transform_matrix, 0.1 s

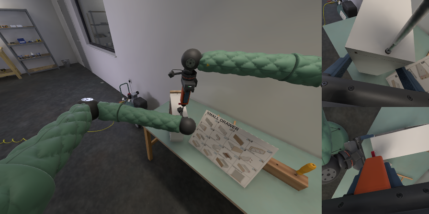R 675 -140 448, 6 0 -100, 100 1 6, 42. L 679 -131 245, 75 0 -66, 0 -100 0, 100. Base. Camera 148 -3 802, 78 0 -62, 0 -100 0
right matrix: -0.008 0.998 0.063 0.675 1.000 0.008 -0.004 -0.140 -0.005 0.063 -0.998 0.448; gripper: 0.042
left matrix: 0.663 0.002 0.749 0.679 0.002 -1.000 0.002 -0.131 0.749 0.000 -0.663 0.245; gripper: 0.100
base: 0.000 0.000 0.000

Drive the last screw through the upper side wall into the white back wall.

right matrix: 0.001 0.998 0.063 0.676 1.000 -0.001 -0.002 -0.140 -0.002 0.063 -0.998 0.434; gripper: 0.032
left matrix: 0.661 0.003 0.750 0.679 0.002 -1.000 0.003 -0.131 0.750 -0.001 -0.661 0.246; gripper: 0.090
